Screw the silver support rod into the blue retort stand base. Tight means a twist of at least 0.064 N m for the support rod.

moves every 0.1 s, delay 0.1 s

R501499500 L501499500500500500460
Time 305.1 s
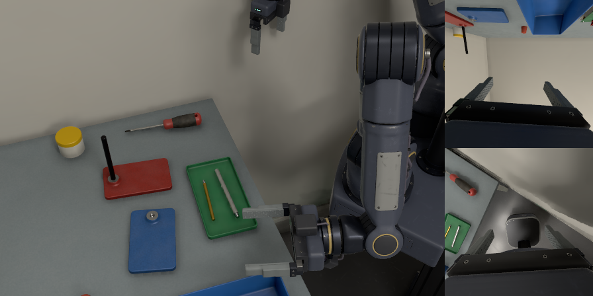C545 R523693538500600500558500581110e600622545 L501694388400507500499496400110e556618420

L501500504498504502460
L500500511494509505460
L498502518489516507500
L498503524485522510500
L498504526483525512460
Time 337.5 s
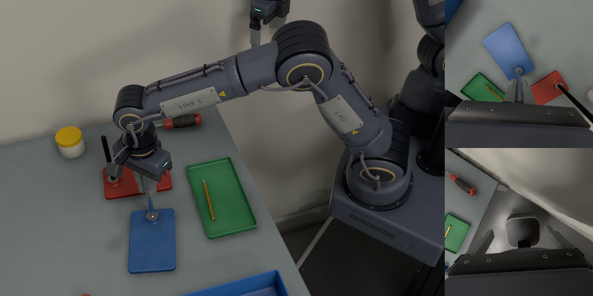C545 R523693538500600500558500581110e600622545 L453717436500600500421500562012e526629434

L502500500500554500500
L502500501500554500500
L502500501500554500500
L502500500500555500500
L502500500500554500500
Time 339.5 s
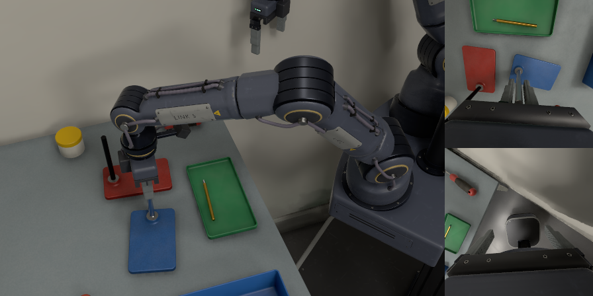C545 R523693538500600500558500581110e600622545 L453718436500600500522500402022e525634418

L501498501500496501500
L502498500500477501500
L502498500500457500500
L501499500500448500500
L500499501500445500500
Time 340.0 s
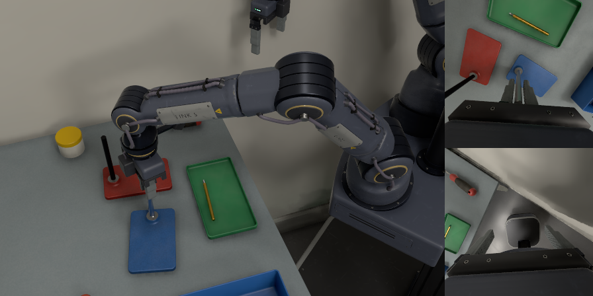C545 R523693538500600500558500581110e600622545 L453717436500600500560500420019e526633419

L501499501500445500500
L501499500500446500500
L502499500500447500500
L502499500500446500500
L502499500500445500500
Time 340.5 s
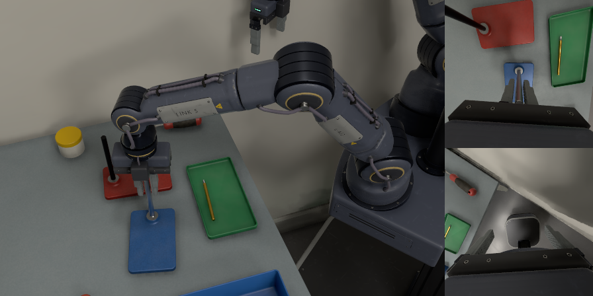C545 R523693538500600500558500581110e600622545 L453718436500600500600500509019e526632423

L501498500500446500500
L501498500500446500500
L501499500500447500500
L501499500500446500500
L501499501500446500500
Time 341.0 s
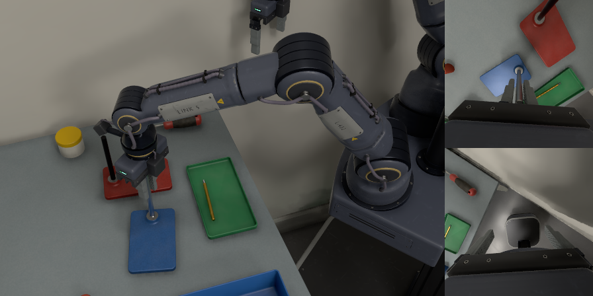C545 R523693538500600500558500581110e600622545 L453717436500600500545500589019e526630427

L501499501499446500500
L502499500500446500500
L502499500500445500500
L502499500500445500500
L501499501500446500500e499500505
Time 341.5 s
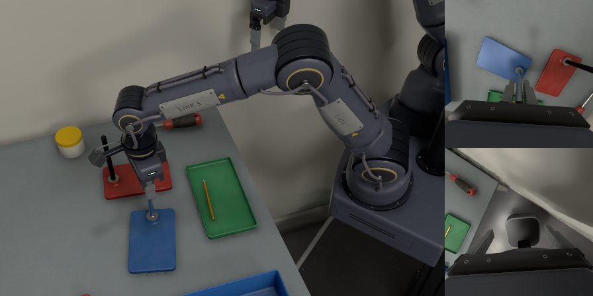C545 R523693538500600500558500581110e600622545 L453717436500600500448500585019e526629432

L501499500500446501500
L501499500500446500500
L501499501500446500500
L501499500500446500500
L502499500500445501500
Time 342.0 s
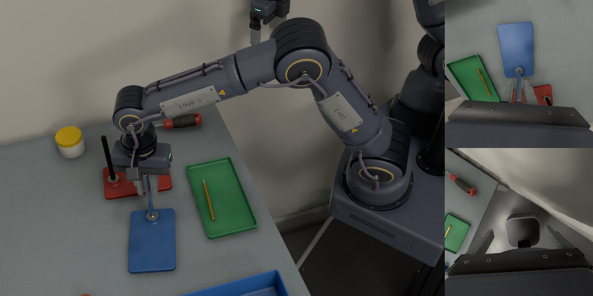C545 R523693538500600500558500581110e600622545 L453718436500600500400500501019e525629436

L502499500500445501500
L501499500500446500500
L501498500500446500500
L501498501500450500500
L501499501500468500500
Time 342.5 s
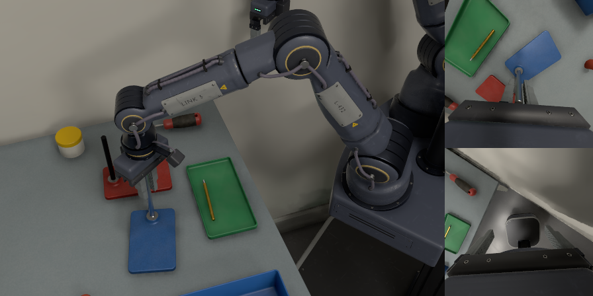C545 R523693538500600500558500581110e600622545 L453717436500600500446500416019e525628441

L501499500
L501499500500498500500
L502499500500500500481
hold
hold
hold
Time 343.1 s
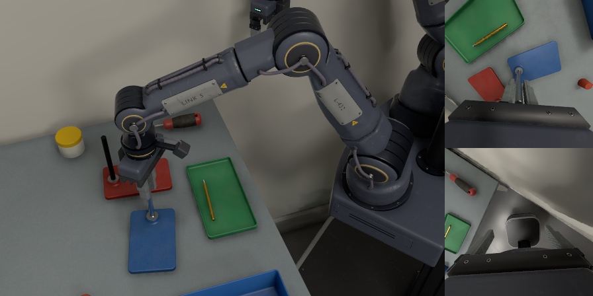C545 R523693538500600500558500581110e600622545 L453717436500600500463500407019e525629443

hold
hold
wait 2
L501499500500523500500
L501499500500545500500
L501499500500553500500
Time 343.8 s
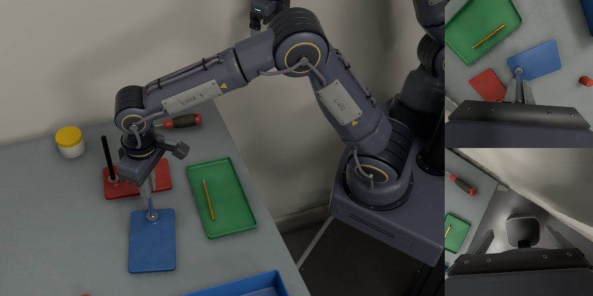C545 R523693538500600500558500581110e600622545 L453717436500600500451500413012e525629442

L501499500500553500500
L501499501500554500500
L501499501500554500500
L501499501500554500500
L501499501500554500500
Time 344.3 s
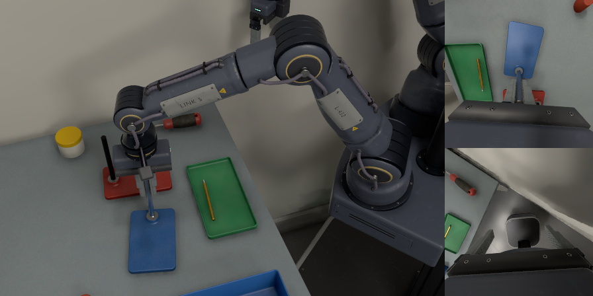C545 R523693538500600500558500581110e600622545 L453718436500600500400500496012e526629437

L502499501500555500500
L502499501500554500500
L502499500500554500500
L501499500500554500500
L501499500500554500500
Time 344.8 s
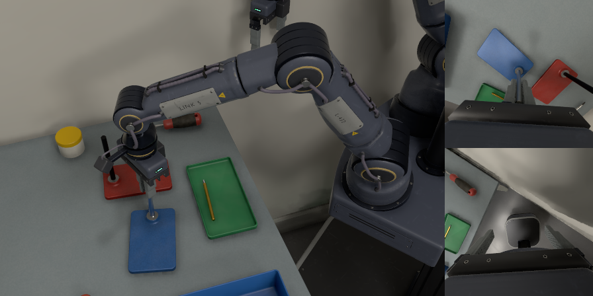C545 R523693538500600500558500581110e600622545 L453718436500600500443500582012e526629432

L502499500500555500500
L502499500500555500500
L502499500500554500500
L501499500500555500500
L501499500500555500500
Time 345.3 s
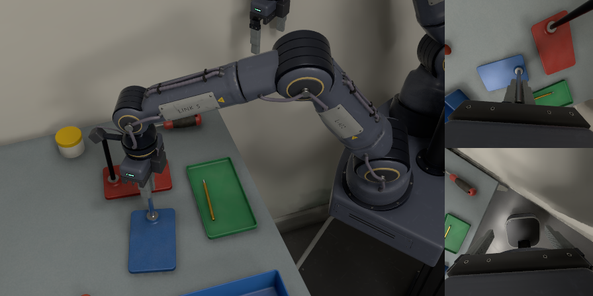C545 R523693538500600500558500581110e600622545 L453718436500600500540500592012e526630428

L501499500500555500500
L501499500499553500500e499504490
L501499500499554500500
L501499499500554500500
L501499499500554500500
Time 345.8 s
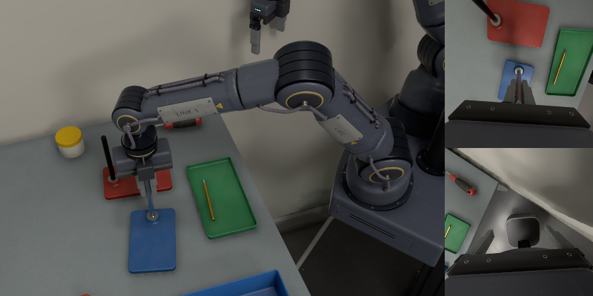C545 R523693538500600500558500581110e600622545 L453718436500600500599500514012e526632423

L501499500499554500500
L501499500500555500500
L501499500500554500500
L501499500500553500500
L501499500500552500510
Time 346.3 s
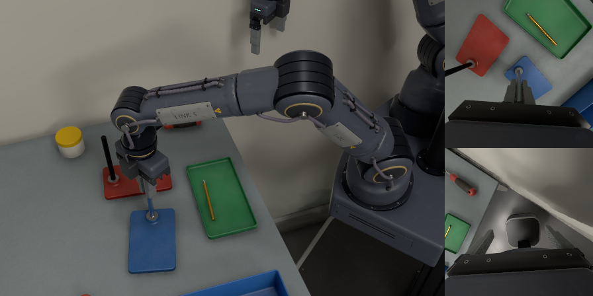C545 R523693538500600500558500581110e600622545 L453718436500600500565500424012e525633420

L501499500500533501507
hold
L501499500500502500500
L502499501500500500500
hold
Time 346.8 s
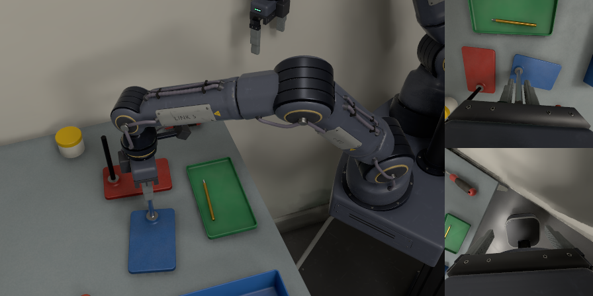C545 R523693538500600500558500581110e600622545 L453718436500600500521500402018e525634418

L501498500500496500500
L501499500500477500500
L501499500500457500500
L502499501500448501500
L501499500500446501500
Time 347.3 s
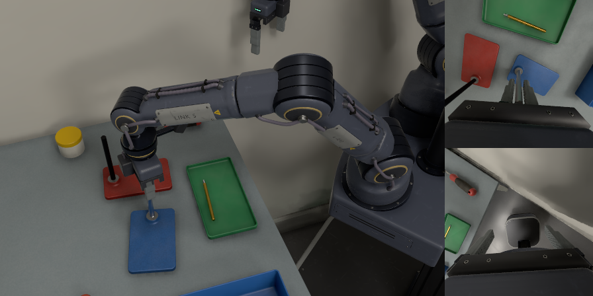C545 R523693538500600500558500581110e600622545 L453718436500600500551500414019e525633419

L501499500500446500500
L501498500500445500500
L502499501500446500500
L502499500500446500500
L501499500500446500500
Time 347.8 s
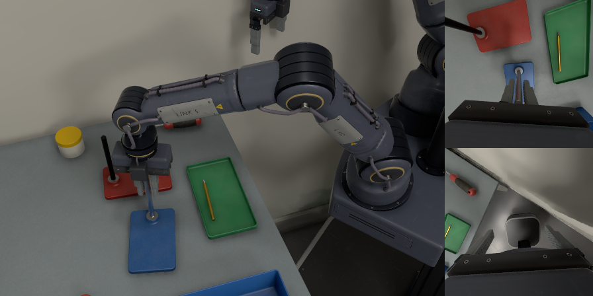C545 R523693538500600500558500581110e600622545 L453718436500600500600500498019e526632423

L501498500500445500500
L501499500500445500500
L501499500500446500500
L501499501500446500500
L501499501500447500500
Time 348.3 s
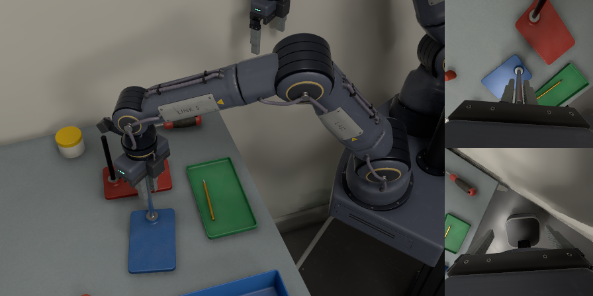C545 R523693538500600500558500581110e600622545 L453718436500600500553500585019e526630428

L502499500500445500500
L502499500500445500500e500500504
L501499500500447500500
L501498500500447500500
L501498501500446500500
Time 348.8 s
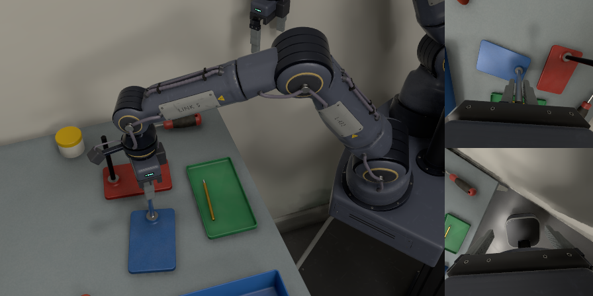C545 R523693538500600500558500581110e600622545 L453718436500600500457500590019e526630431

L502499500500445500500
L502500500500445501500
L501499500500446501500
L501498500500446500500
L501499500500445500500
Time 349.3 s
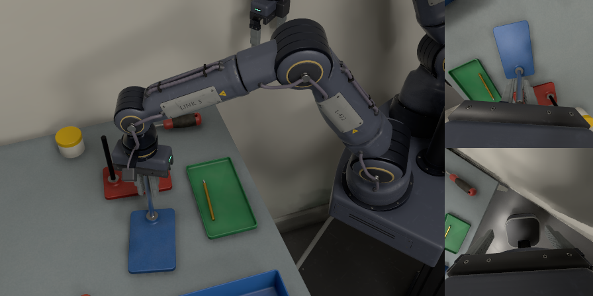C545 R523693538500600500558500581110e600622545 L453718436500600500401500512019e526629436

L501499501500446500500
L501499501500445500500
L501499500500446500500
L502499500500449501500
L502499500500468501500
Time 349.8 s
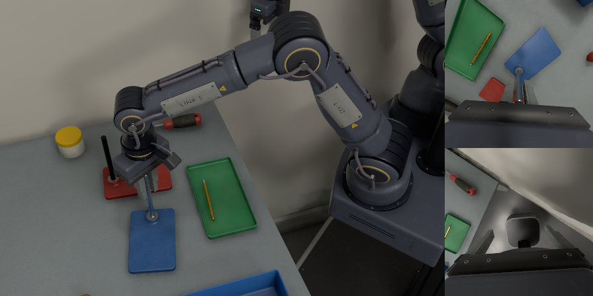C545 R523693538500600500558500581110e600622545 L453718436500600500438500422019e525629441

L501499500500488500500
hold
L501499500499501500481
hold
L502498501500500500500
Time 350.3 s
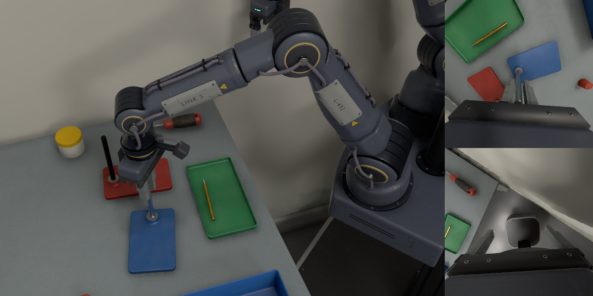C545 R523693538500600500558500581110e600622545 L453718436500600500463500407019e525629443

hold
L501499500
hold
hold
hold
L501499500500523500500
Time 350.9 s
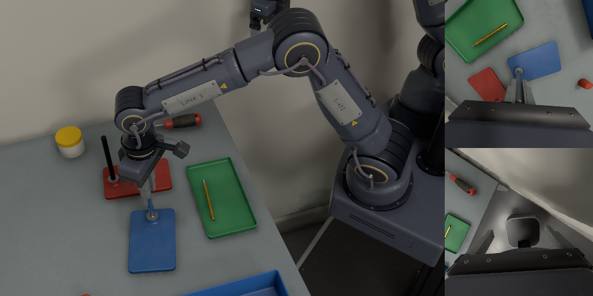C545 R523693538500600500558500581110e600622545 L453718436500600500463500407011e525629443

L501499500500545500500
L501499500500553500500
L501499500500554500500
L501499500500554500500
L501499500500554500500
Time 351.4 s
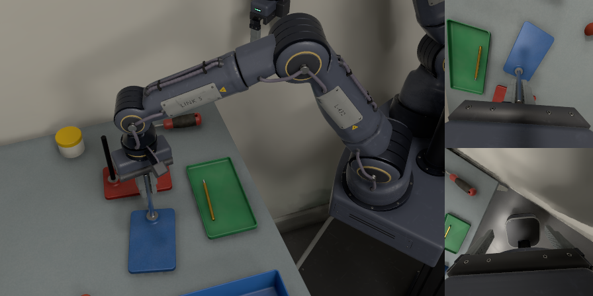C545 R523693538500600500558500581110e600622545 L453718436500600500406500466011e525629439

L501499501500553500500
L502499501500555500500
L502499501500554500500
L502499500500555500500
L502499500500554500500
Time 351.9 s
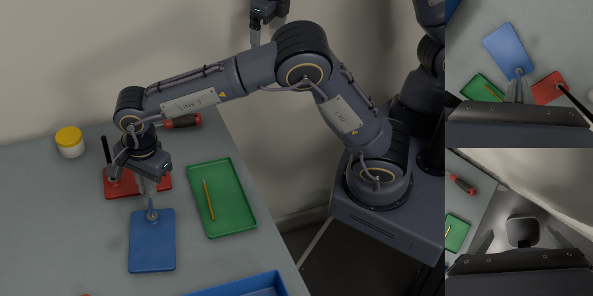C545 R523693538500600500558500581110e600622545 L453718436500600500421500561011e526629434

L502499500500555500500
L502499500500555500500
L502499500500555500500
L501499500500555500500
L501499500500555500500
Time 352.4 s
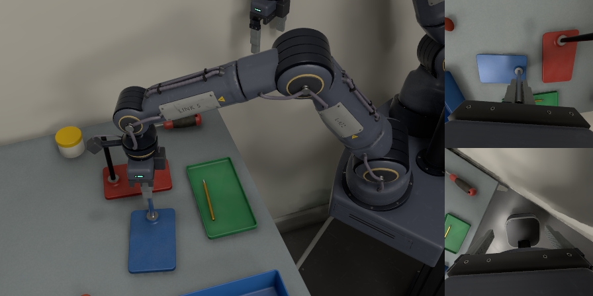C545 R523693538500600500558500581110e600622545 L453718436500600500510500599011e526630430

L501499500500554500500
L502499500499554500500
L502499500499554500500e499504490
L501499500500554500500
L501499500500555500500
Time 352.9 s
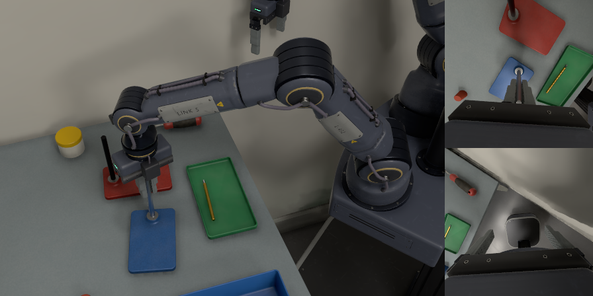C545 R523693538500600500558500581110e600622545 L453718436500600500590500544011e526631425

L501499500499555500500
L501499500499554500500
L501499500500553500500
L501499500500555500500
L501499500500554500500
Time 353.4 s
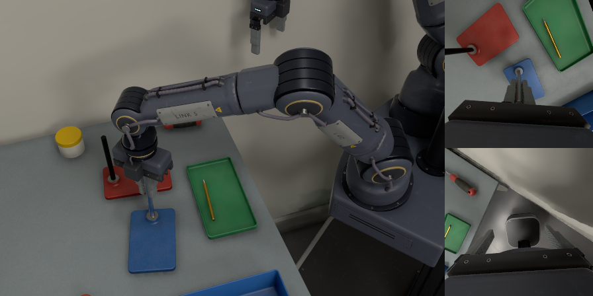C545 R523693538500600500558500581110e600622545 L453718436500600500585500447011e525633421

L501499500500555500500
L501499500500551501510
L501499500500532501507
L501499500500512500500
hold
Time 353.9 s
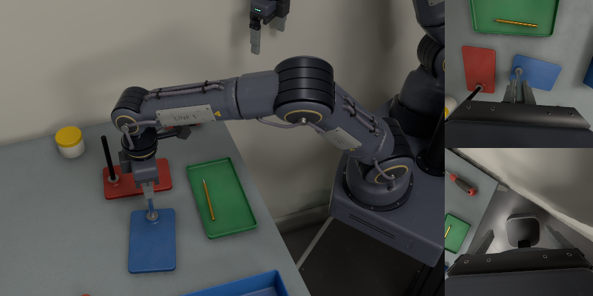C545 R523693538500600500558500581110e600622545 L453718436500600500522500402020e525634418

L501499500500496500500
L501499500500477501500
L502499501500457501500
L502498501500447500500
L501499500500446500500
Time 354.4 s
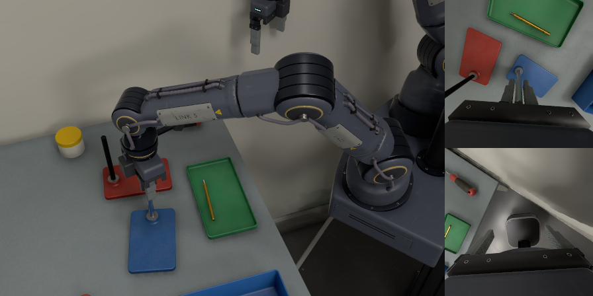C545 R523693538500600500558500581110e600622545 L453718436500600500559500420018e526633419

L501499500500445500500
L502499500500446500500
L501498500500445500500
L501499500500445500500
L501499501500445500500
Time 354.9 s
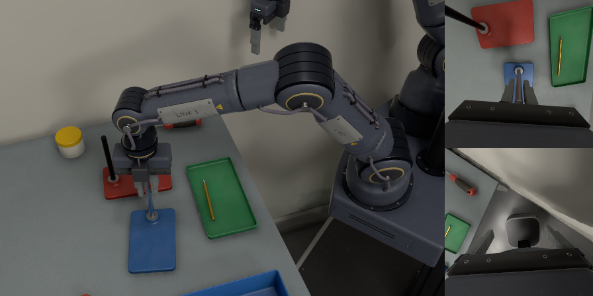C545 R523693538500600500558500581110e600622545 L453718436500600500600500508018e526632423

L501499501500445500500
L501498500500447500500
L502499500500445500500
L502499500500446500500
L501499500500446500500
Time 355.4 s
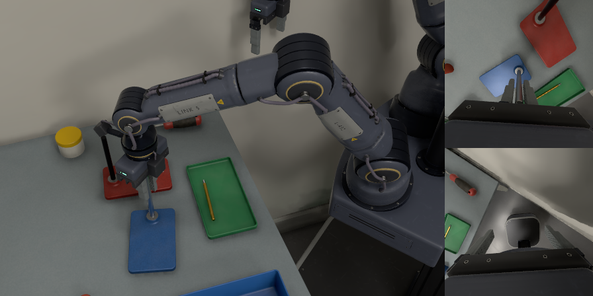C545 R523693538500600500558500581110e600622545 L453718436500600500546500589018e526631428

L501499500500445500500e498499505
L501499501500446500500
L502499500500446500500
L501499500500446500500
L501499500500445500500
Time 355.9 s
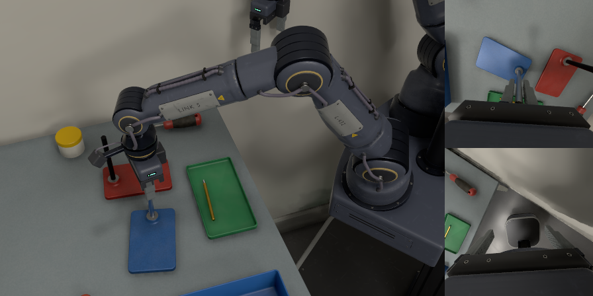C545 R523693538500600500558500581110e600622545 L453718436500600500449500586018e526630431

L501499501500445500500
L502499501500445501500
L502498500500446501500
L501498500500445500500
L501499500500446500500
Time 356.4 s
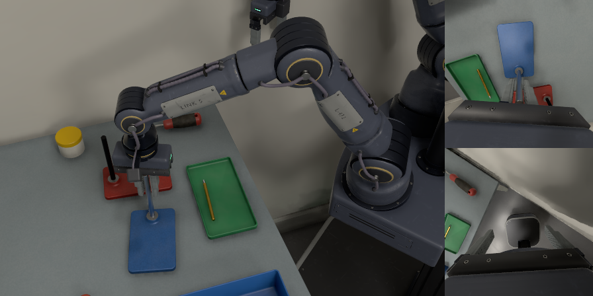C545 R523693538500600500558500581110e600622545 L453718436500600500400500501018e526629436

L501499500500446500500
L501499500500445500500
L501499500500445500500
L501499500500449500500e499500508
L502499500500468500500
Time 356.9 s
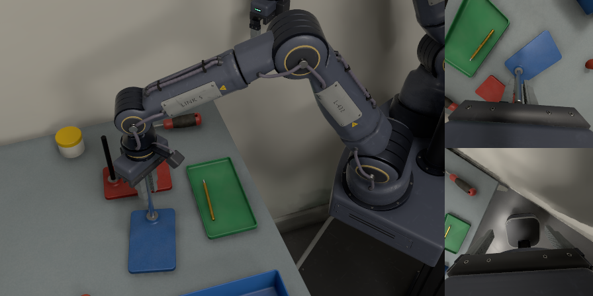C545 R523693538500600500558500581110e600622545 L453718436500600500446500416018e525629442

L502499500500489500500
hold
L501499501499500501481
hold
L501498500500500500500
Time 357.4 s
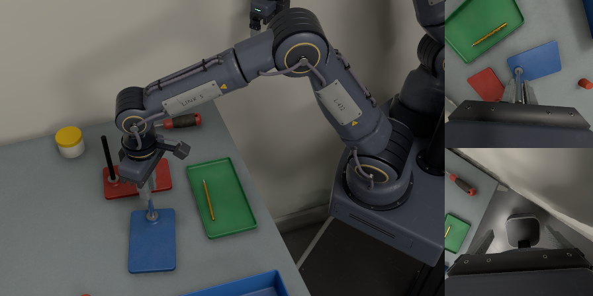C545 R523693538500600500558500581110e600622545 L453718436500600500463499407018e525629443

hold
hold
hold
hold
hold
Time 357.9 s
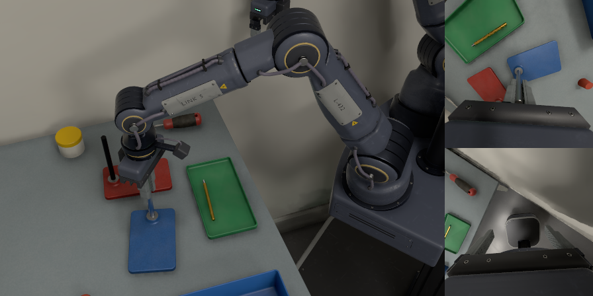C545 R523693538500600500558500581110e600622545 L453718436500600500463500407012e525629443

hold
hold
L501499500500523500500
L501499500500545500500
L501500500500553500500
L501500500500554500500
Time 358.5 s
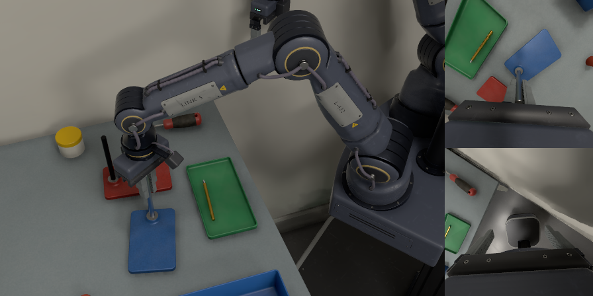C545 R523693538500600500558500581110e600622545 L453718436500600500427500431012e525629441

L501500500500554500500
L501500500500554500500
L501500500500554500500
L501500500500554500500
L501500500500555500500
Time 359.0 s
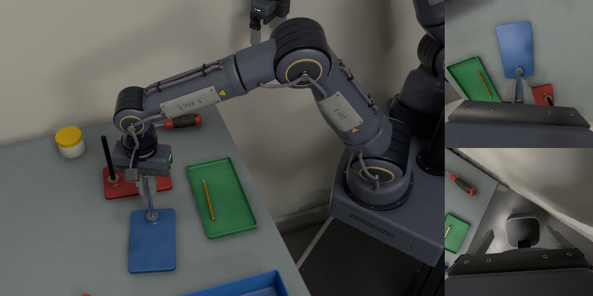C545 R523693538500600500558500581110e600622545 L453718436500600500403500525012e525629436

L501500500500554500500
L501500500500555500500
L501500500500554500500
L501500500500554500500
L501500500500555500500
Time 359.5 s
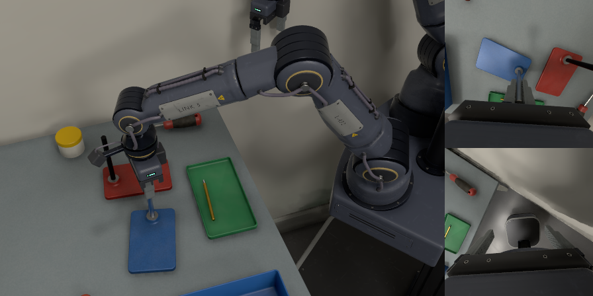C545 R523693538500600500558500581110e600622545 L453718436500600500470500595012e525630431

L501500500500555500500
L501500500500555500500
L501500500500554500500
L501500500500553500500
L501500500500554500500
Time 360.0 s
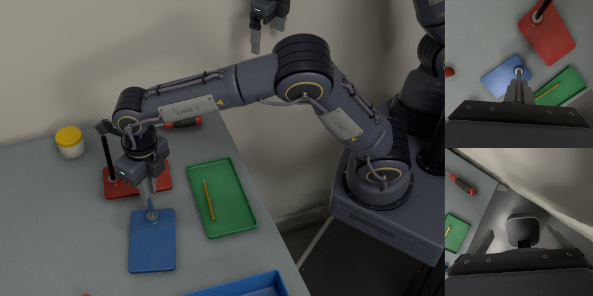C545 R523693538500600500558500581110e600622545 L453718436500600500565500576012e525631427

L501500500500555500500
L501500500500555500500
L501500500500555500500
L501500500500555500500
L501500500500554500500e499505490
